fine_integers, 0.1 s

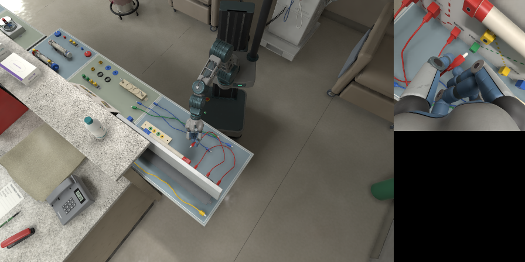R 683 -163 979, 58 -4 -82, -48 -83 -29, 3, tips 0 -27 166, -17 0 124, 0 -5 144, 23 0 95. Base. Camera 1176 -28 2247, -40 -9 -91, -15 99 -3
68338,-16339,97932,-27407,8569,-8897,319,0,-2695,16629,-1680,0,12421,0,-477,14387,2260,0,9534,0,0,0

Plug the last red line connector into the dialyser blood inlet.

71343,-14777,99665,-27840,6635,-8421,5,0,-1035,16117,-2023,0,12053,0,-1933,13028,2339,0,9889,1,0,-3
